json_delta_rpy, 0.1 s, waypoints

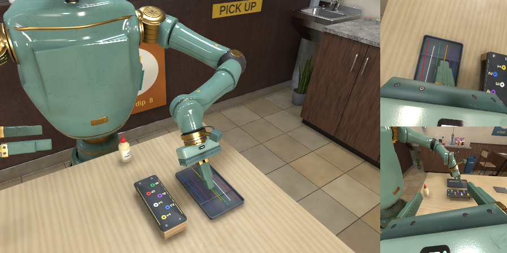R 457 -169 242, -6 96 -26, 95 13 27, 110. L 583 191 42, 55 5 -83, 6 -100 -2, 0. Camera 1029 -121 607, -72 40 -57, 48 88 1

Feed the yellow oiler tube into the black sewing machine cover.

{"right": {"position": {"x": -0.1, "y": -0.1, "z": 0.0}, "rotation": {"roll": -0.1, "pitch": -0.1, "yaw": -0.1}}, "left": {"position": {"x": 1.2, "y": -2.0, "z": 6.4}, "rotation": {"roll": -3.6, "pitch": -0.4, "yaw": 3.0}}}
